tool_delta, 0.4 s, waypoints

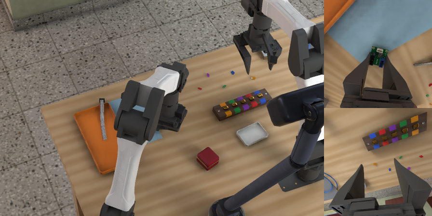R 346 1257 1166, -1 100 -9, -96 -4 -29, 75. L 13 1357 1016, 0 100 0, 37 1 93, 34. Camera 1371, 2 78 62, 100 -3 0

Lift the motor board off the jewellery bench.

R504508498494500500489 L500498499501500500495
